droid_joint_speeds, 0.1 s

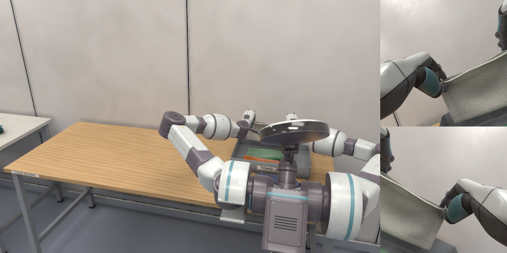R joints 128 33 -92 101 1 -68 93, 969 -21 993, 78 2 -63, 63 -1 78, 4, tips 23 47 152, 31 71 155, 6 72 154. L joints -31 132 59 103 -3 -48 114, 974 205 994, 78 -7 -62, -62 1 -78, 5, tips 23 -48 152, 30 -73 154, 6 -74 154. Torso joints 252. Base. Camera -976 58 1799, 88 25 -40, 26 -96 -2

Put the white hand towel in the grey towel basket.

[-0.11, 0.00, 0.00, -0.02, -0.12, 0.01, 0.05, 1.00, 0.000, 0.000, 0.000, 0.000, 0.000, 0.000, -0.002, -0.009, -0.003, -0.13, 0.01, 0.01, -0.02, -0.20, -0.06, 0.11, 1.00, 0.000, 0.000, 0.000, 0.000, 0.000, 0.000, 0.000, 0.000, 0.000, 0.000, 0.000, 0.000, 0.00]
